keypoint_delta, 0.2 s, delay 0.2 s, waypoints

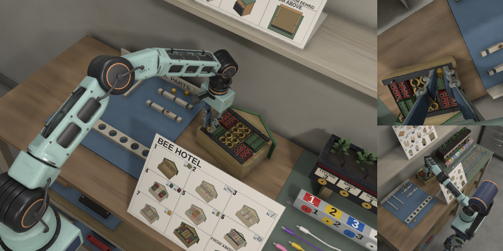R 175 1059 863, 0 100 0, -71 0 71, 17. Base. Camera 1201, 7 78 63, 100 -9 0

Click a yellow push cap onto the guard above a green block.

R500505500488500511512501488 B500500500
